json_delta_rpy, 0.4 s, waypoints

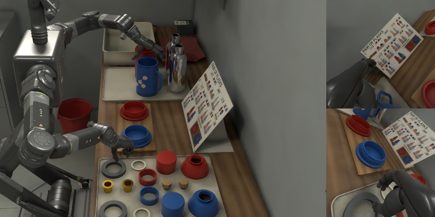R 327 -262 57, 0 0 -100, 76 64 0, 36, tips 15 21 124, 24 72 125, 6 72 125, -10 41 66, -21 39 59. L 470 225 266, 11 -3 -99, -95 30 -11, 96, tips 15 33 109, 21 -127 110, 3 -128 111, -13 -128 107, -29 -120 89. Base. Camera 341 -1527 1181, 10 82 -57, 99 -10 4

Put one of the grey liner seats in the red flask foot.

{"right": {"position": {"x": 0.0, "y": -0.2, "z": 0.2}, "thumb": {"thumb_x": -0.2, "thumb_y": 0.1, "thumb_z": 0.0}, "index": {"index_x": 0.2, "index_y": -0.2, "index_z": 0.1}, "middle": {"middle_x": 0.0, "middle_y": 0.2, "middle_z": 0.1}, "ring": {"ring_x": -0.1, "ring_y": 0.1, "ring_z": -0.3}, "little": {"little_x": 0.3, "little_y": 0.0, "little_z": -0.2}}, "left": {"position": {"x": 44.4, "y": 61.3, "z": 104.3}, "rotation": {"roll": -1.4, "pitch": -3.0, "yaw": 12.1}, "thumb": {"thumb_x": 0.4, "thumb_y": 0.1, "thumb_z": 0.7}, "index": {"index_x": -0.1, "index_y": -0.1, "index_z": -0.5}, "middle": {"middle_x": 0.1, "middle_y": 0.2, "middle_z": 0.6}, "ring": {"ring_x": 0.1, "ring_y": 0.0, "ring_z": -0.1}, "little": {"little_x": -0.6, "little_y": -2.3, "little_z": -3.2}}}
